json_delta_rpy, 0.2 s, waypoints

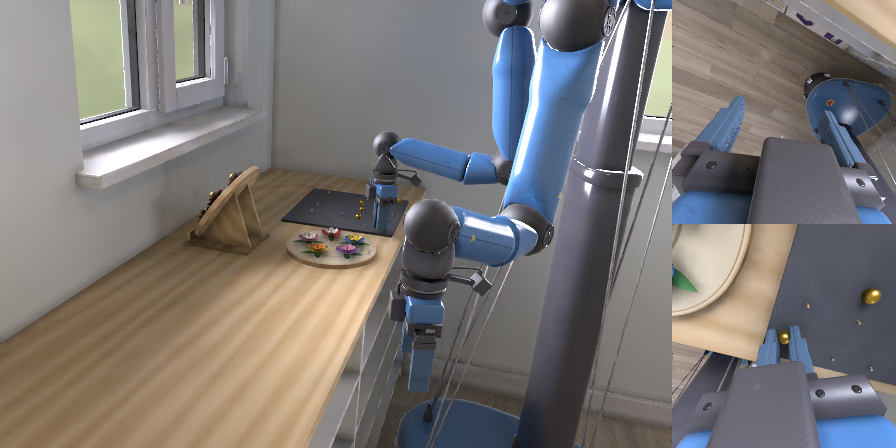R 324 -301 25, 0 0 -100, 25 -97 0, 16. L 329 487 92, 0 0 -100, 0 -100 0, 94. Base. Camera 478 1282 603, -2 -94 -35, -100 0 6

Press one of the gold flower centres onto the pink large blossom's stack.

{"right": {"position": {"x": -0.1, "y": 0.1, "z": 0.0}, "grip": 0.07}, "left": {"position": {"x": 0.3, "y": -0.2, "z": 0.2}}, "base": {"forward": 0.0, "left": -0.2, "turn_left": 0.0}}
